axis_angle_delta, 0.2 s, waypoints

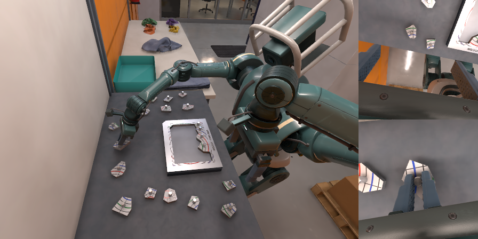R 658 1 65, 42 8 -90, 18 -98 -1, 13. L 285 304 324, 0 0 -100, 0 -100 0, 110. Base. Camera 502 551 693, -14 -72 -68, -99 13 6

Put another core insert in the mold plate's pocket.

right position: -1.7 -0.6 3.4; rotation: 0.00 0.00 1.00 1.5; gripper: 0.0
left position: 0.0 0.0 0.0
